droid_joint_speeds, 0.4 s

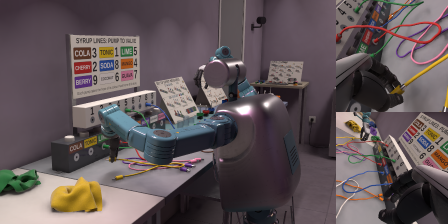R joints 109 76 -36 94 122 -103 -16, 426 -373 288, 9 18 -98, 58 79 19, 25, tips 15 27 125, 24 66 125, 6 67 126. L joints 105 80 -77 107 110 -66 -35, 515 339 68, 10 2 -100, -52 86 -4, 10, tips 15 -34 124, 23 -58 125, 7 -59 125. Torso joints 151. Base. Camera -344 1550 520, 45 -88 -18, -89 -45 0

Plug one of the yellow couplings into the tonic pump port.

[0.00, 0.00, 0.00, 0.00, 0.00, 0.00, 0.00, 0.75, 0.000, 0.000, 0.000, 0.000, 0.000, 0.000, 0.000, 0.000, 0.000, 0.09, -0.49, 0.07, -0.53, 0.26, -0.29, -0.62, 1.00, 0.000, 0.000, 0.000, 0.000, 0.000, 0.000, 0.000, 0.000, 0.000, -0.001, 0.000, 0.000, 0.000]
